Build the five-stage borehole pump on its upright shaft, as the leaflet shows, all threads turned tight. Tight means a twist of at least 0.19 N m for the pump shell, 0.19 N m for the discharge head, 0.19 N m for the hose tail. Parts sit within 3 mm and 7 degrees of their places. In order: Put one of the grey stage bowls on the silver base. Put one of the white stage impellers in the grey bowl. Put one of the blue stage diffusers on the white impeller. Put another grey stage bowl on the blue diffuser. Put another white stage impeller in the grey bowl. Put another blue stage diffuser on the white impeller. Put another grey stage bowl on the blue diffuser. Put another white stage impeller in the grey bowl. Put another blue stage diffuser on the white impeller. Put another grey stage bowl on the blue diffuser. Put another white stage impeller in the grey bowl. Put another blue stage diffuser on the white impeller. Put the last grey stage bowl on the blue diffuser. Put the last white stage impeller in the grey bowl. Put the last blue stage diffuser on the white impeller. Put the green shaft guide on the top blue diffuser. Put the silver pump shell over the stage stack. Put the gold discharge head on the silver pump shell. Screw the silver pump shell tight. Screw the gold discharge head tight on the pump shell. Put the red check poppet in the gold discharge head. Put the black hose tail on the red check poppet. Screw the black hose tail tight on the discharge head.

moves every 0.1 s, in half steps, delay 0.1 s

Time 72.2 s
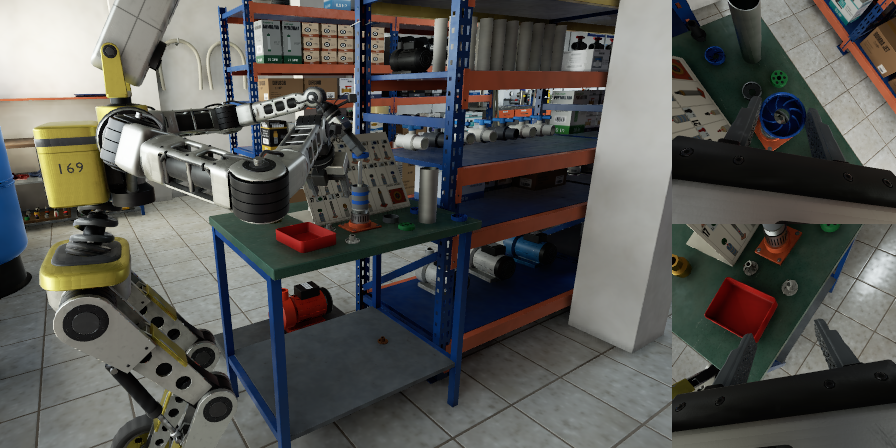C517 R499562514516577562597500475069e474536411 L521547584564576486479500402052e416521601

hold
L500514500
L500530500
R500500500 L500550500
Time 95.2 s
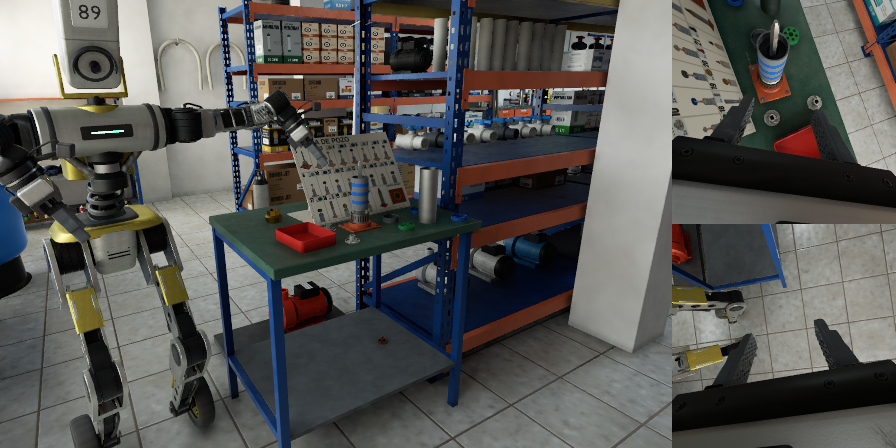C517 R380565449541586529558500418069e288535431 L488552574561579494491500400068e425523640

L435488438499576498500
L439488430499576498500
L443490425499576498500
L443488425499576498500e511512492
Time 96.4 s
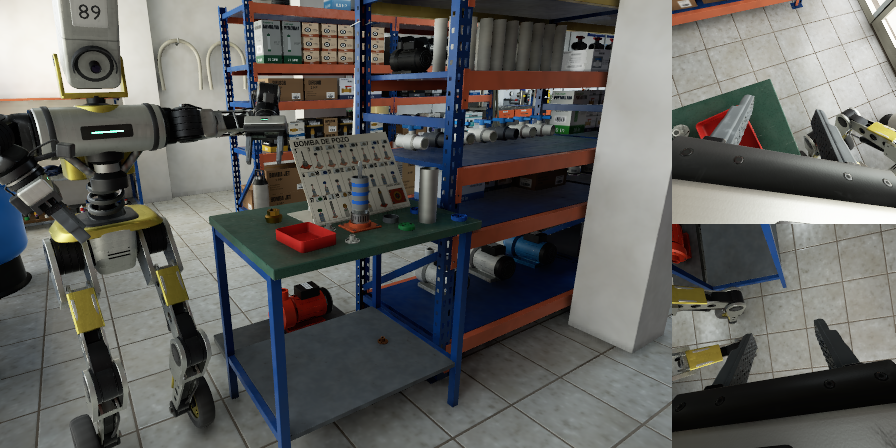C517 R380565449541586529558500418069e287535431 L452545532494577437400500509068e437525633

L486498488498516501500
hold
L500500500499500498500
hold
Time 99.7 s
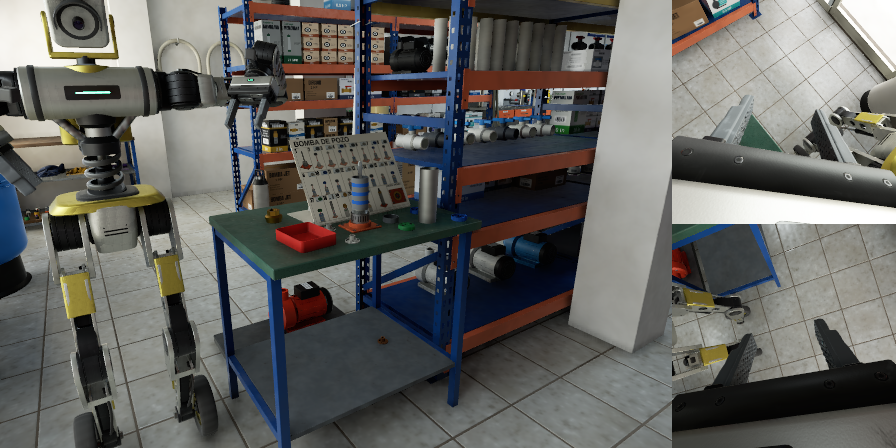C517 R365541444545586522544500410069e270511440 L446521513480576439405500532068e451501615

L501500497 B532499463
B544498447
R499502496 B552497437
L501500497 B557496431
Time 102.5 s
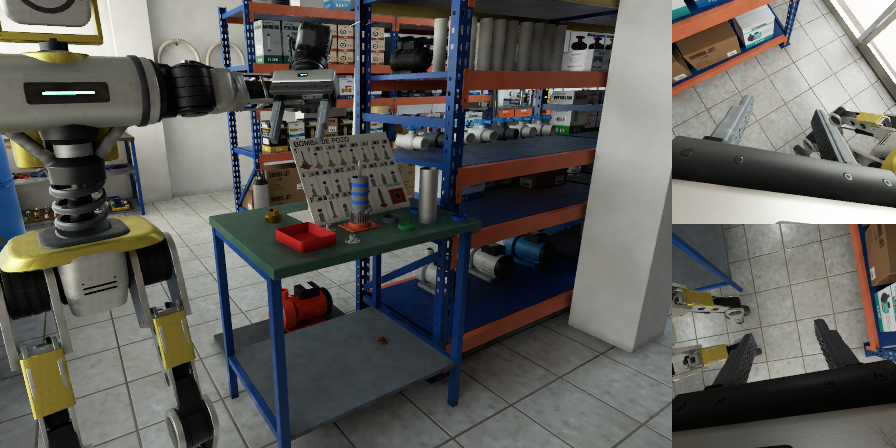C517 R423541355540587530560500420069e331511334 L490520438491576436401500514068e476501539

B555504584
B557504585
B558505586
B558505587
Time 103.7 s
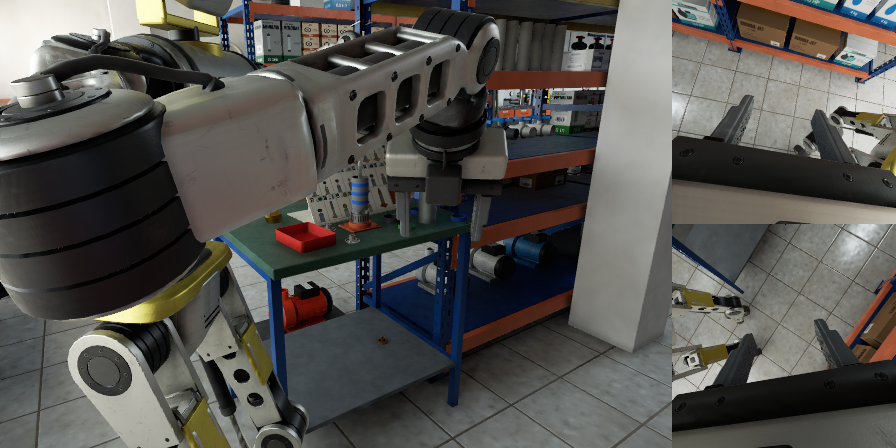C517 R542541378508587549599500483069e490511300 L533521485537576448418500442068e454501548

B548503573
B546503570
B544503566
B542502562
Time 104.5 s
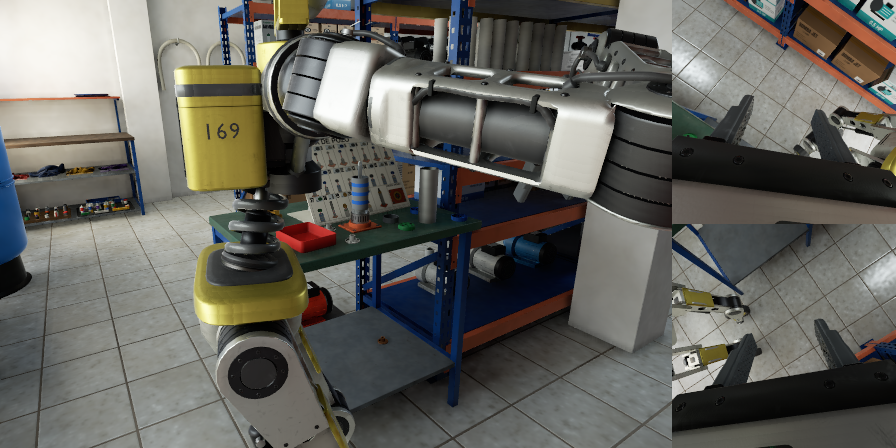C517 R585541420490587549598500520069e565511328 L539521516554576465445500416068e442501546

L502500499 B524500537
B520500531
B517500525
B513501519
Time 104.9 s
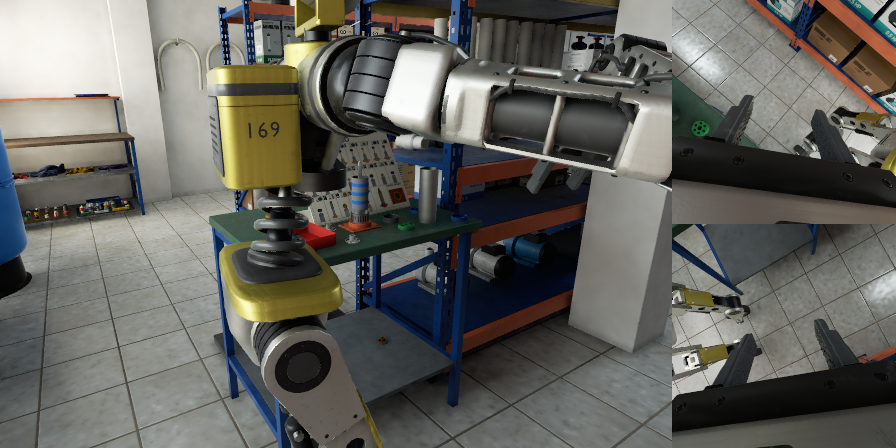C517 R594541433485587548596500529069e583511339 L539521524557576470453500412068e439501545

B509500513
R499500498 L501500497 B505500507
L501498497 B503500503
B507500502
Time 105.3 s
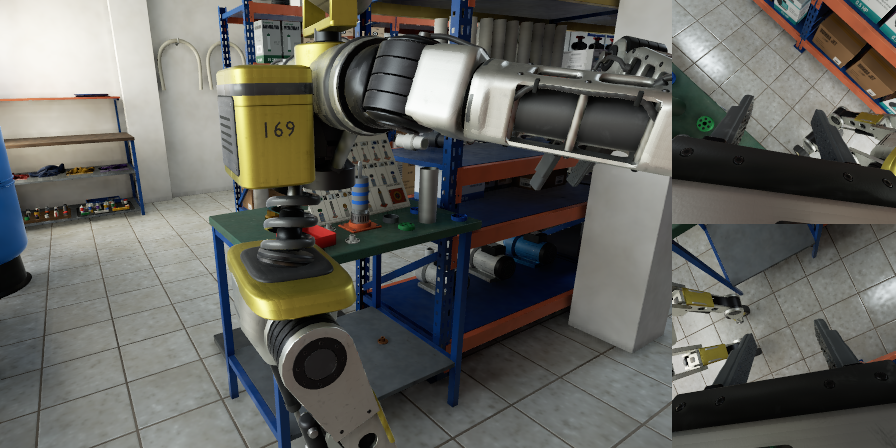C517 R596541436484587547595500532069e587511343 L539521526558577472456500410068e438501545

B516500504
B527500506
B536500509
B543500511
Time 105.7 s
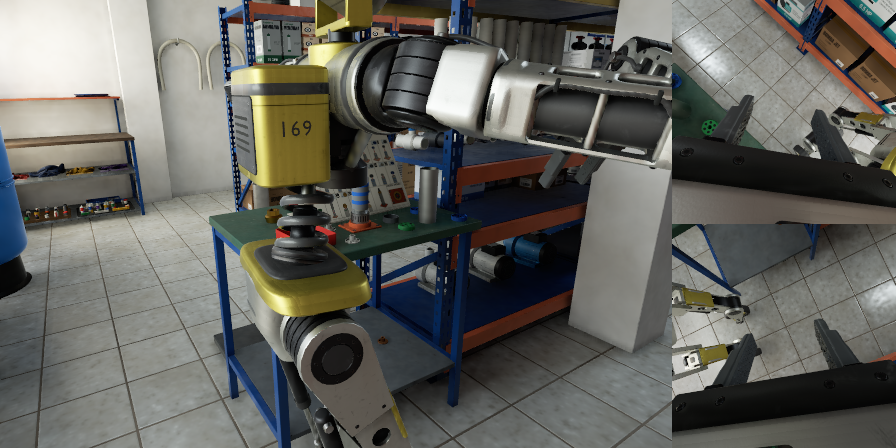C517 R605541442484587547594500533069e598511348 L546520531558576473457500410068e446501548

B549501513
B556501514
B561501516
B565501517
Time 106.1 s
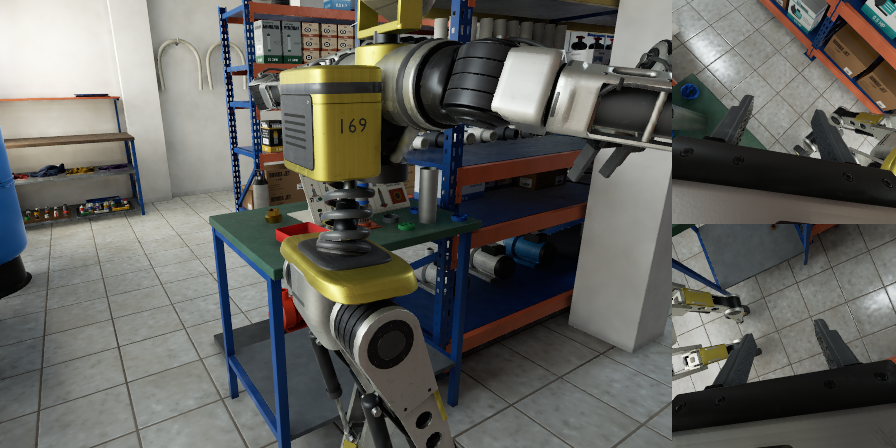C517 R625541457482587546593500537069e622511362 L563520543559576475461500408068e462501556

B568501518
B571501518
B572501518
B571501518
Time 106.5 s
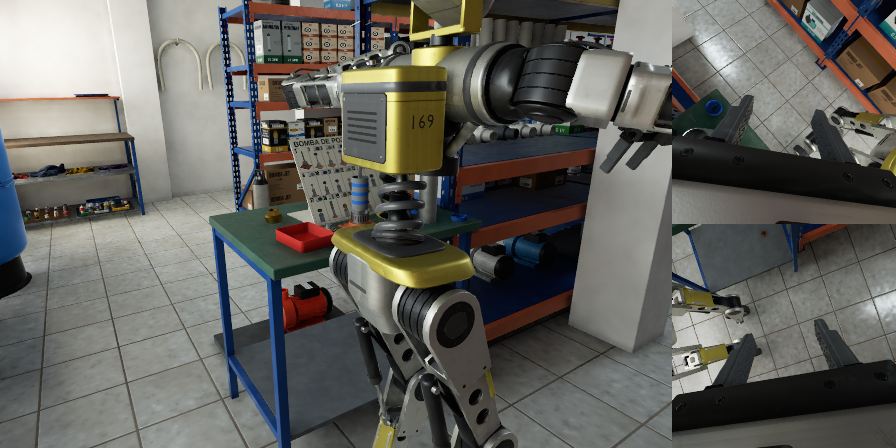C517 R651541476479587545591500542069e653511382 L584520560561576478466500406068e482501567

B569501518
B567501518
B563501516
B558501515
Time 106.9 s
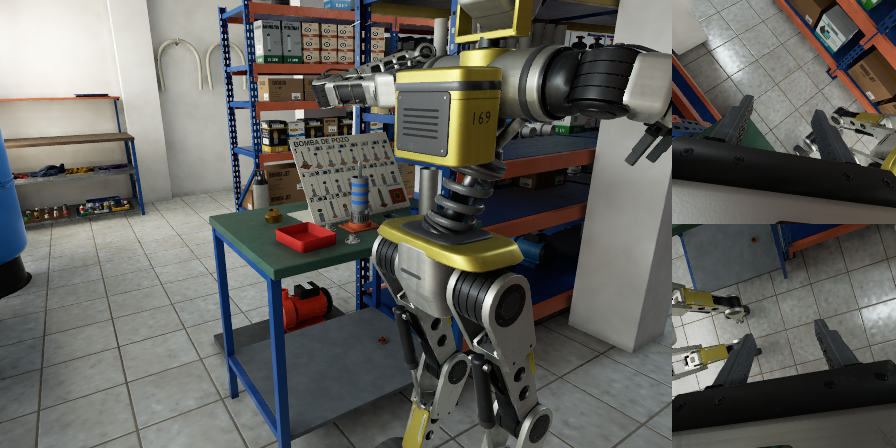C517 R675541497477587544588500547069e681511403 L603521576562577481471500404068e501501578

B552501513
R499498498 B546501512
B539501510
B531500508
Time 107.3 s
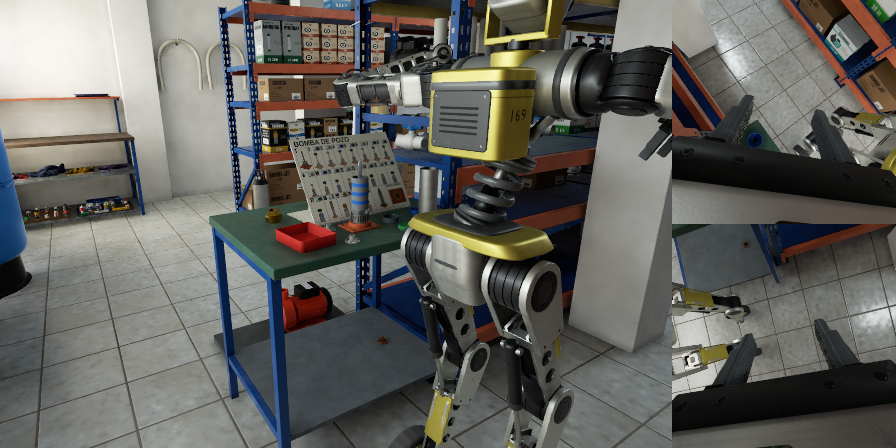C517 R690541512475587543587500550069e700511418 L616521589562577484474500403068e514501587

B522500506
B513500503
hold
hold
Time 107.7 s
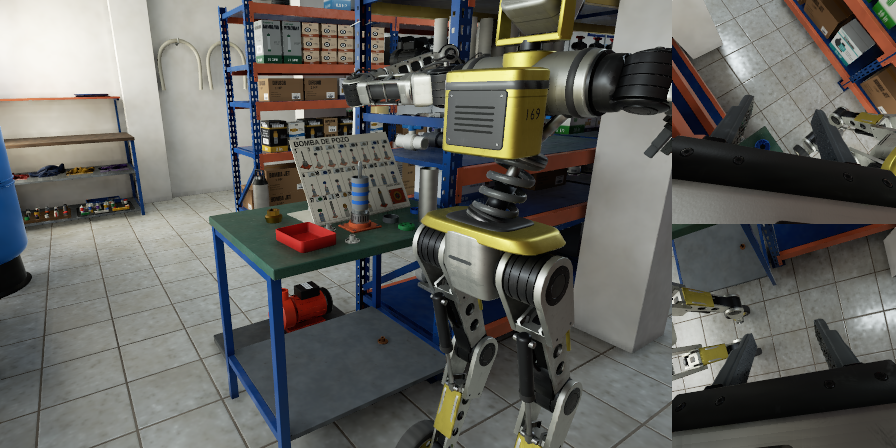C517 R695541517474587543586500551069e706511423 L620521593562577484475500403068e518501590

hold
hold
hold
hold
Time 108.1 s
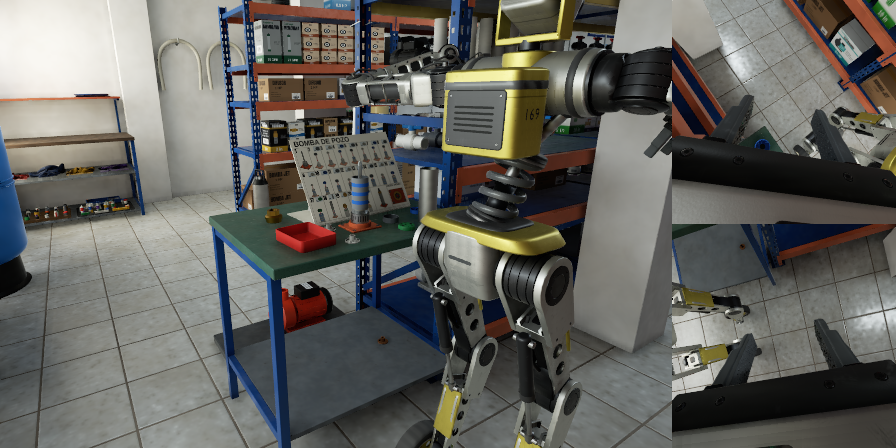C517 R695541516475587543586500551069e706511423 L620521593562576484475500403068e518501590

B500500505
B501500511
B502500519
B503500526
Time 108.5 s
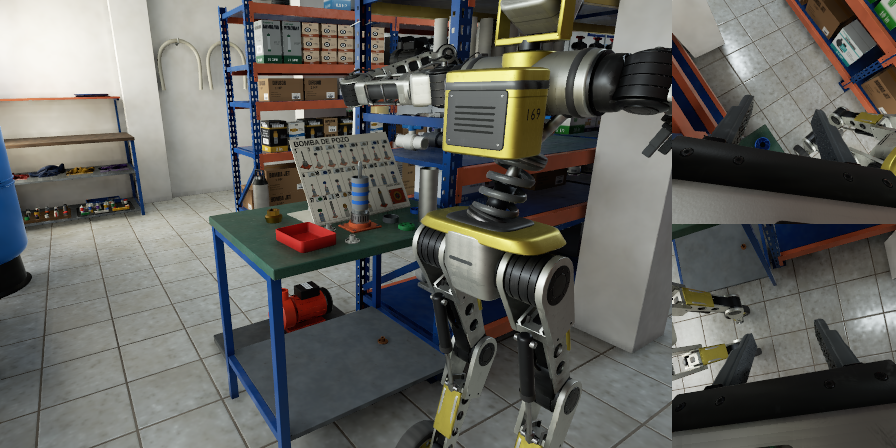C517 R694541520473587542584500553069e708511426 L617520594563576486478500402068e515501588

B503500533
R498500501 L498500501 B503500539
B504500545
B505500551
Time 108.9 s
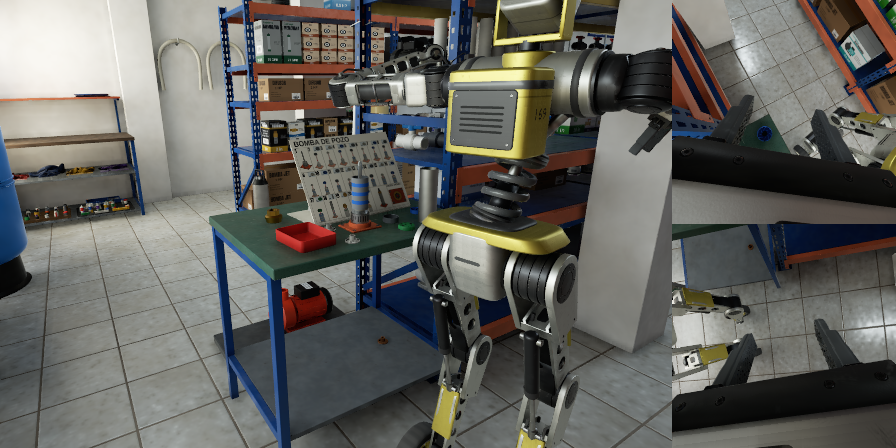C517 R691541532469587539578500563069e715511441 L605520596564576493490500401068e505501579

R501500502 L500500500 B505500557
B505501563
B506501568
L497500499 B507501572
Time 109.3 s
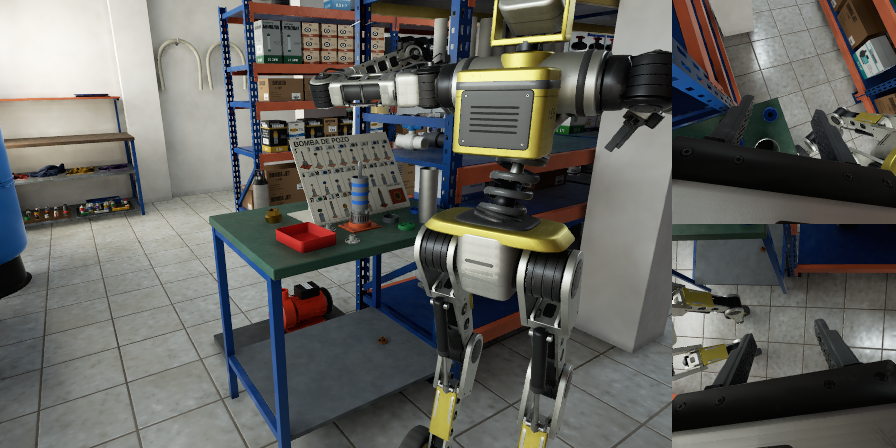C517 R683541550462587533565500576069e723511465 L587520598564576505508500400068e491501562

B507500575
B507500578
B507500581
R498500501 B507501583
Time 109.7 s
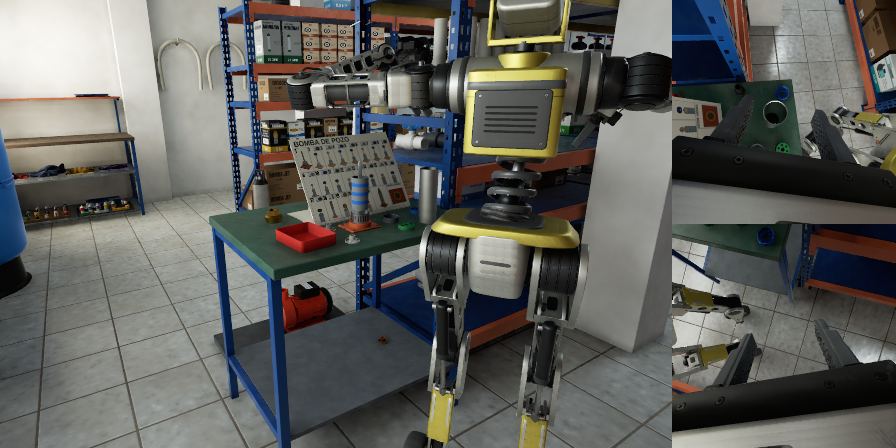C517 R668541571456587523546500589069e727511497 L563520595561576520531500405068e479501538

B507501585
B508501586
B508500586
B508500585
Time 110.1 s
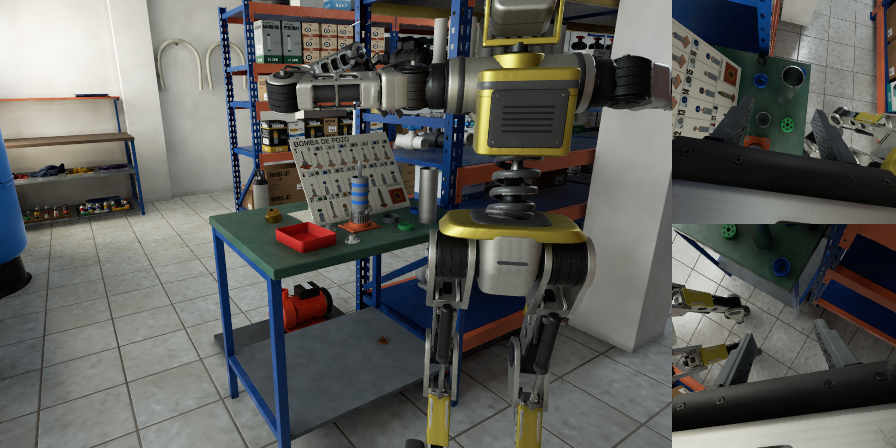C517 R646541589451587511522500598069e722511533 L539520586554576535554500416068e472501510

B507501584
B507501583
B507501581
B507500578
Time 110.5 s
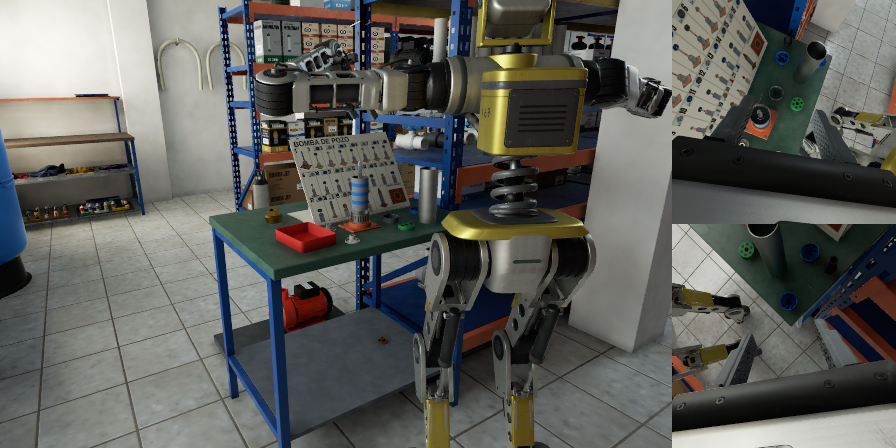C517 R621541601450587499497500600069e708511565 L518520572544576547573500431068e472501481

B507500575
B506500571
B506501566
B506501561
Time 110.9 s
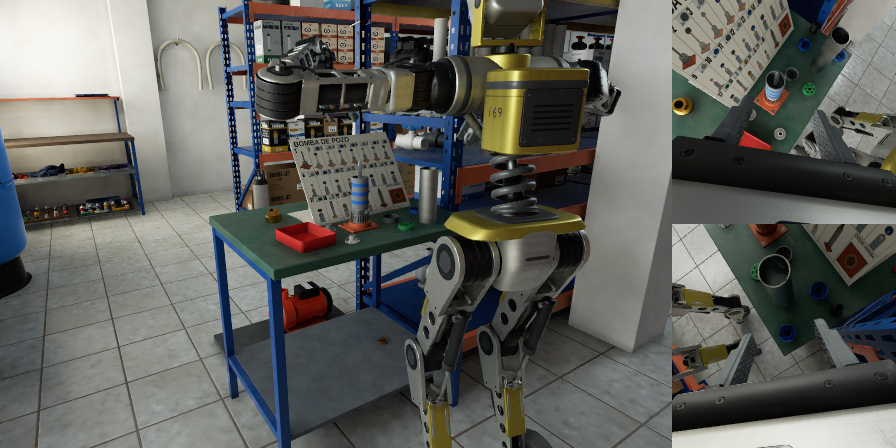C517 R598541606451587488476500597069e691511589 L504520555533576555586500448068e478501457

B505500556
L501500502 B504500551
B504500545
R502500499 B504500538
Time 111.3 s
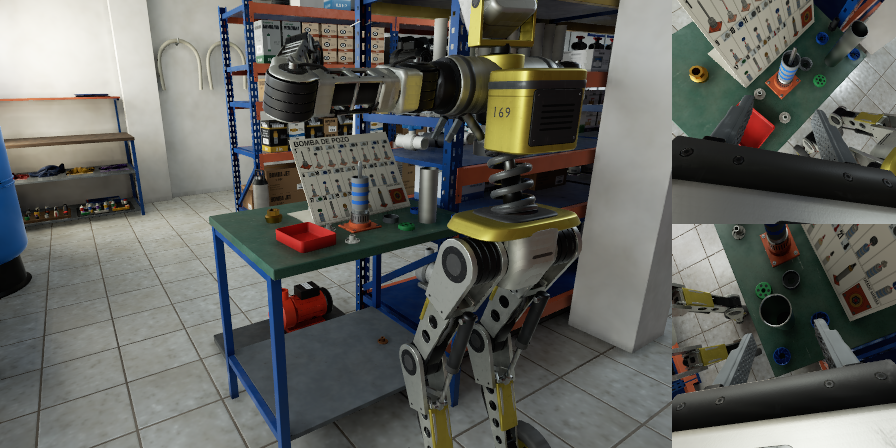C517 R581541606454587481461500592069e675511604 L496520542524576560593500462068e485501441

B503500531
R503500501 L501500502 B502500525
B501500518
B501500510
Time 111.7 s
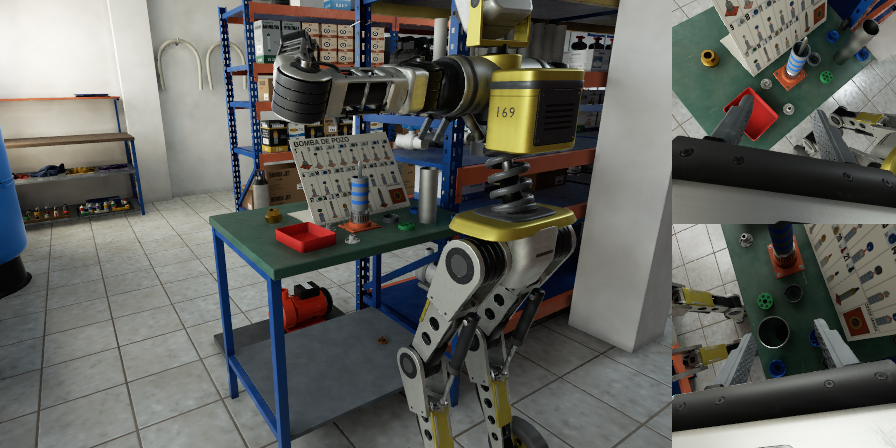C517 R573541606456587477454500589069e667511611 L492520535519576561595500470068e489501433

R501500502
L501500502
hold
hold
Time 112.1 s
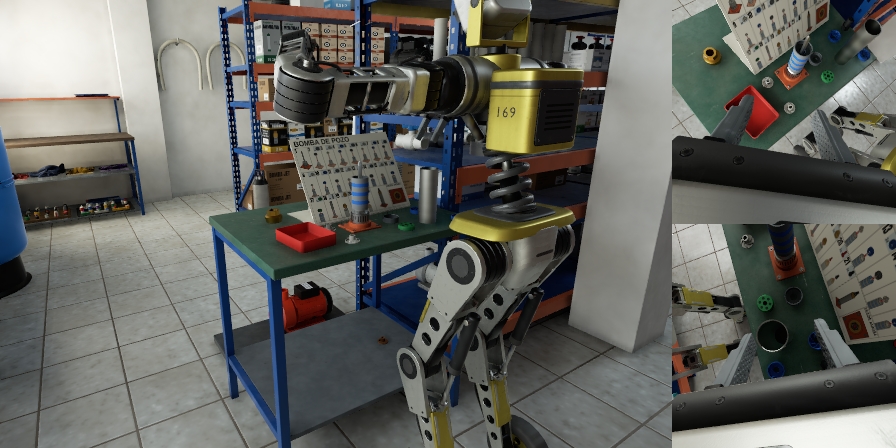C517 R573541606456587477454500589069e667511611 L492520535519576562595500470068e490501433

R510518498499496503500 L506520505500502500478
R521540495496492505500 L512546511500506500500
R537568494493486507500 L523576518500510500500
R548588491492480510500 L528598522498512501500
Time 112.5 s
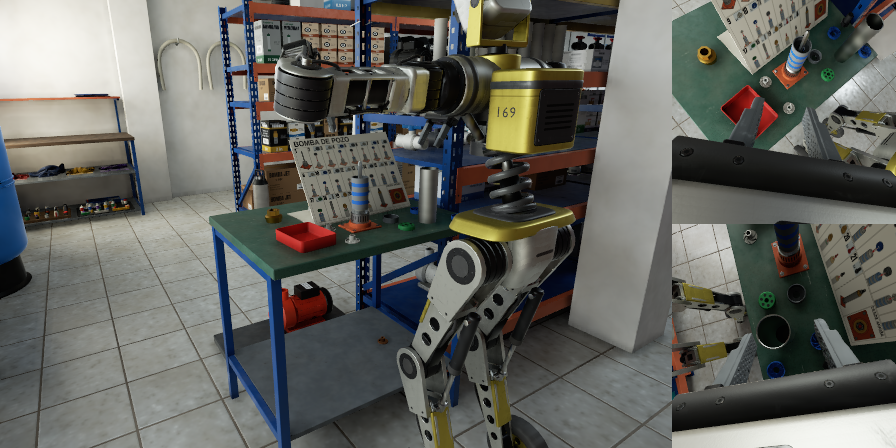C517 R577549605454584472449500586069e672513608 L495530537522576561594500466046e489501433

R556600490494478512500 L533612526498512501500
R558604489492476513500 L535616526500514500500
R560604488491476511500 L535618526500514500500
R560604488491476511500 L533618526498514501500
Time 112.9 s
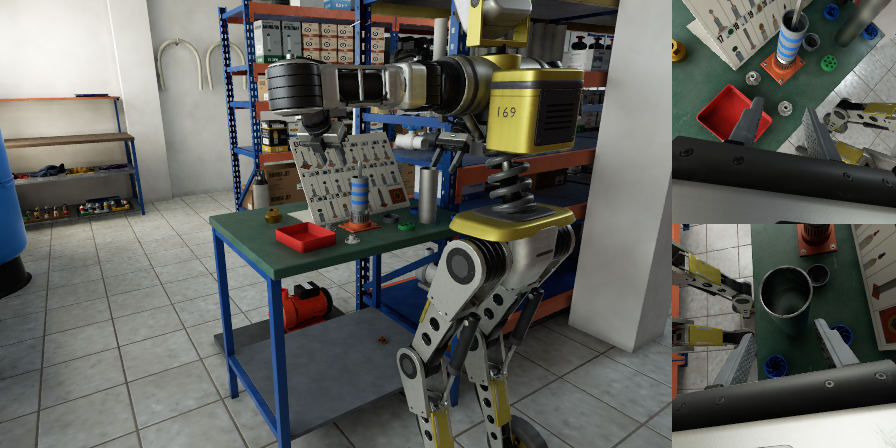C517 R589571602453578459435500576069e682517601 L502554543528577558590500457046e484500440

R558602489491478511500 L533618526498514501500
R554594490491478511500 L534618528500514500500
R540572491493482507500 L533614526500514500500
R527548493495488503500 L529606524498512501500e469532582
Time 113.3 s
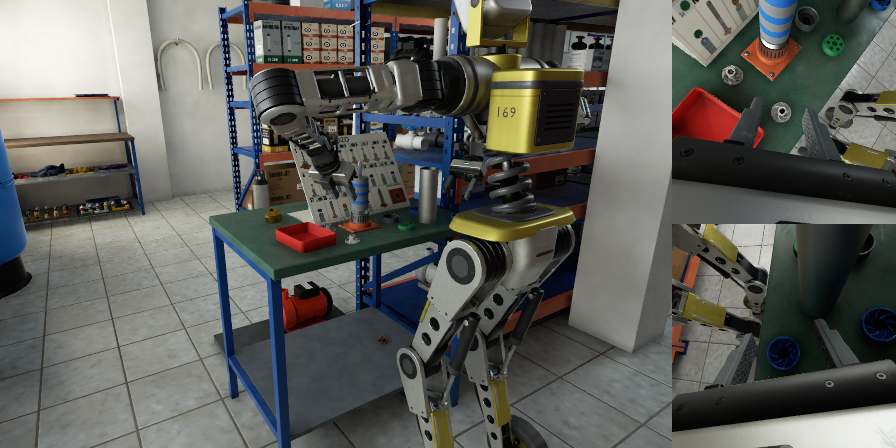C517 R600590600454571447424500565069e684523598 L509579548534577554585500447046e475505456

R513524498 L523582518498508501500
R504508499500498500500 L514552512501506502500
L508526504
L501508502
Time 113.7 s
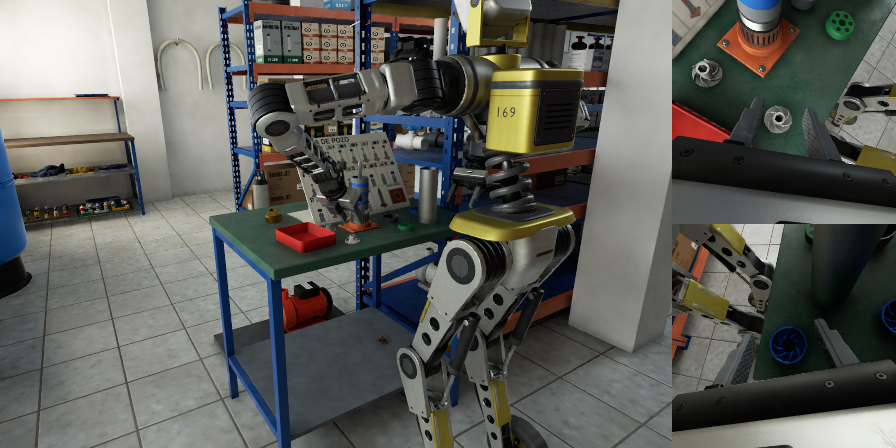C517 R602593600455571445423500563069e683524597 L513592551536577552582500443046e472510466

hold
hold
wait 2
L500512500498500501483
L500526500498502501500
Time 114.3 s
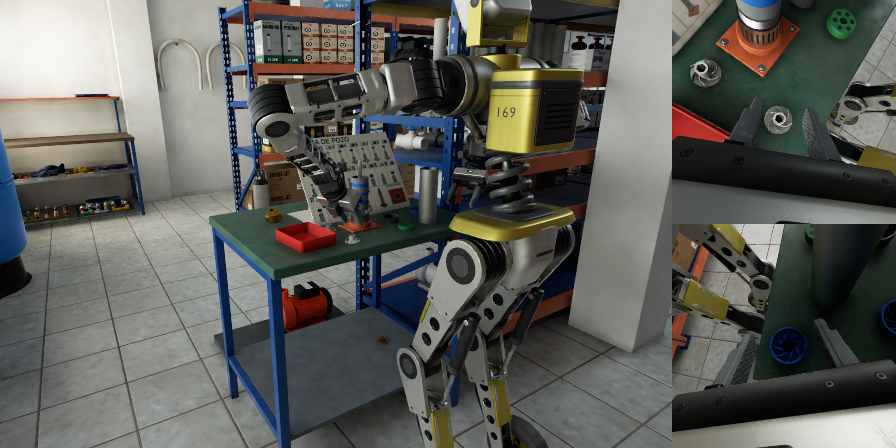C517 R602593600455571445423500563069e683524597 L513593551535578552582500443038e472510467

L500536500
L500538500
L499532498
L499524498
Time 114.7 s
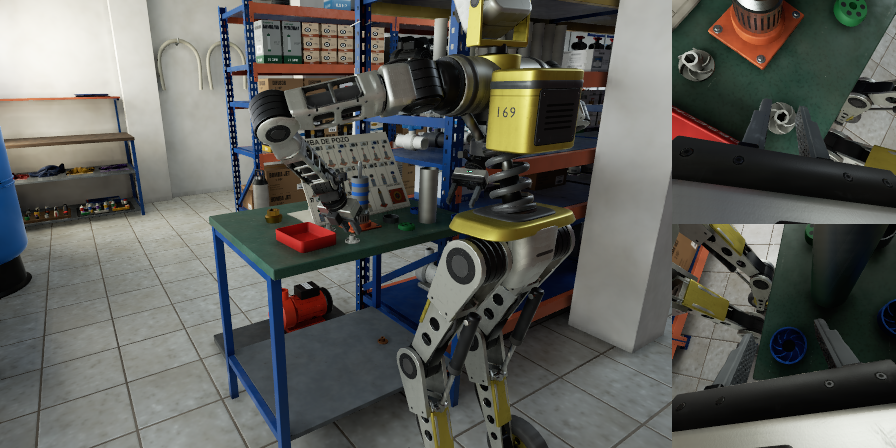C517 R602593600455571445423500563069e683524597 L513600551536578551582500443029e472513470

L500514500
hold
hold
hold
L500500500500500500480
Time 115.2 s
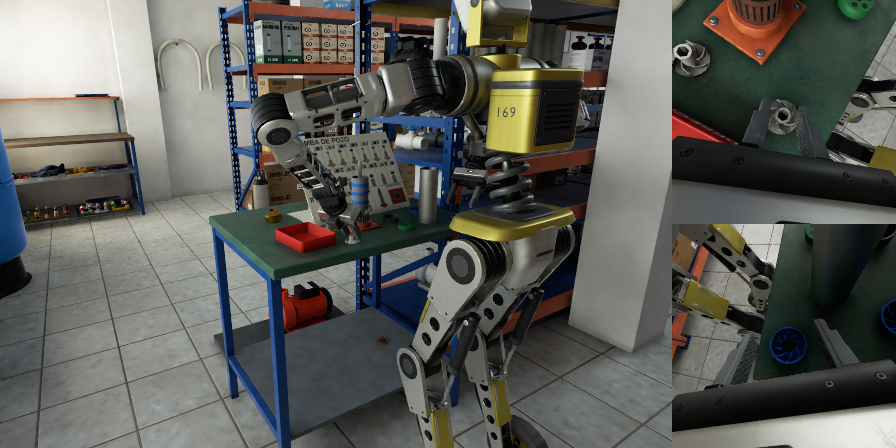C517 R602593600455571445423500563069e683524597 L513602551536578552582500443029e472514471

hold
hold
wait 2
L500500500500500500494
L500488500
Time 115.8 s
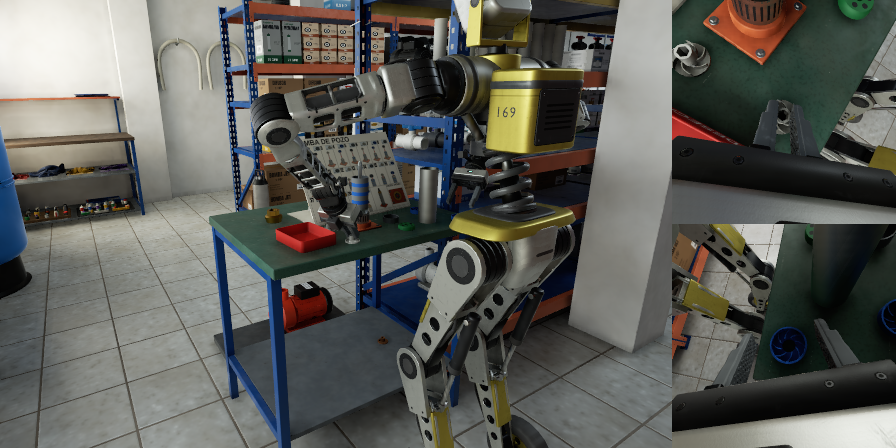C517 R602593600455571445423500563069e683524597 L513602551536578552582500443015e472514471

L500466500
L500450500
L500446500
L500460500
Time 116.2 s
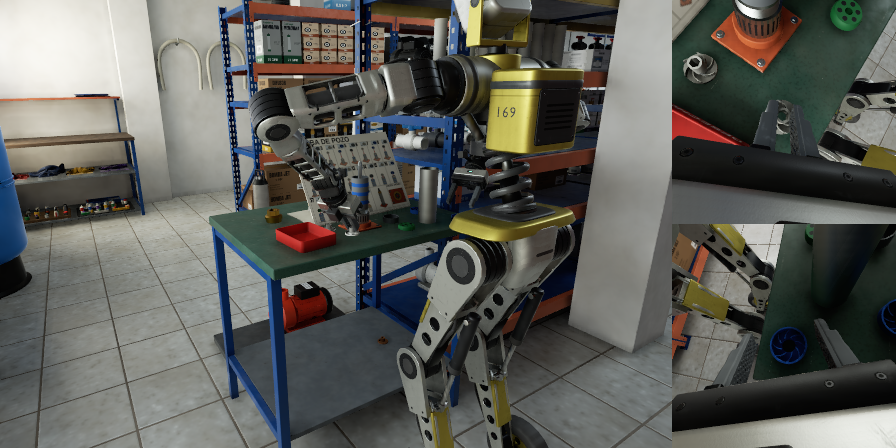C517 R602593600455571445423500563069e683524597 L513593551535578552582500443015e472511466

L500482500
hold
hold
hold
L501482509
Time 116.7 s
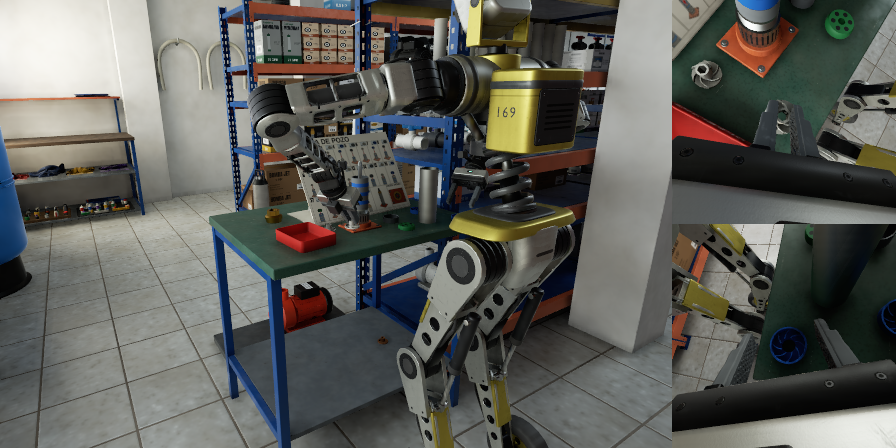C517 R602593600455571445423500563069e683524597 L513591551536578552582500443015e472510465

L504462517
L504436527499498498500
L507416534499496498500e495474506
L509402540500496500500
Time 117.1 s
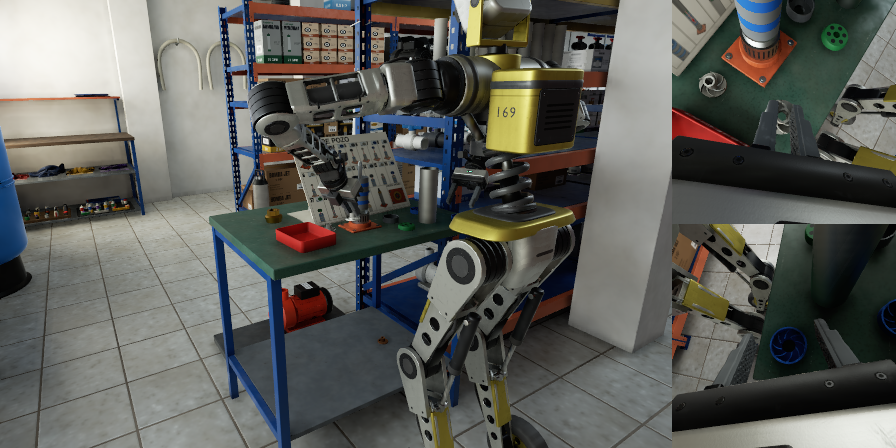C517 R602593600455571445423500563069e683524597 L514581555536578552583500444015e472506466

L509396545500496500500
L509394545500496500500
L510396546502496499500
L511404551502494499500
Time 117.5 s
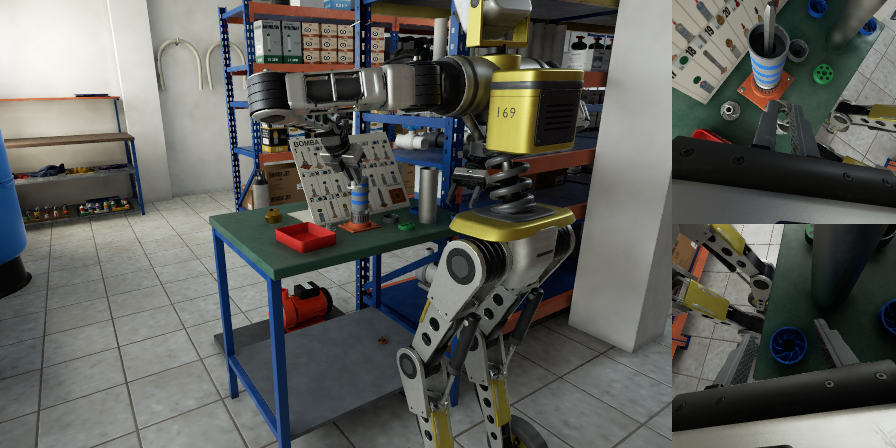C517 R602593600455571445423500563069e683524597 L516559565534578553584500446015e470501471

L511418558500494500500
L514452569500494500500e494476572
L515486575500492500500
L511504565
